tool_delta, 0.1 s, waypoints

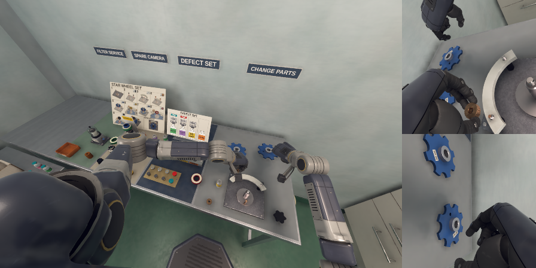R 408 584 384, 49 83 28, -50 0 87, 24, tips 15 20 124, 16 73 126, 6 44 74, -10 40 66, -21 39 59. L 170 594 314, 1 100 1, -91 2 -41, 17, tips 15 -32 124, 24 -64 125, 7 -64 125, -11 -43 56, -22 -42 51. Base. Camera 1576, 0 73 68, 100 0 0

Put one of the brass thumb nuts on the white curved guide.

R501501499500500500501t500499500i500500500m500500500r500500500l500500499 L499501510501500498485t501486495i499508498m500507498r500500500l501501501 B500500500
